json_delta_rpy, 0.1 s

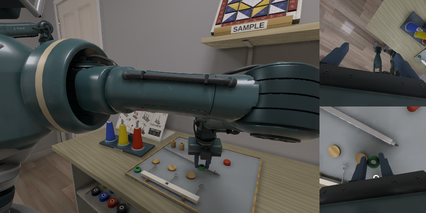R 330 -480 868, 32 2 -95, 6 -100 0, 29. L 494 308 1231, 0 0 -100, 0 -100 0, 110. Base. Camera -224 -430 1217, 96 20 -22, 20 -98 -1

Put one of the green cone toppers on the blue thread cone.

{"right": {"position": {"x": 8.0, "y": 20.3, "z": 12.0}, "grip": 0.01}}
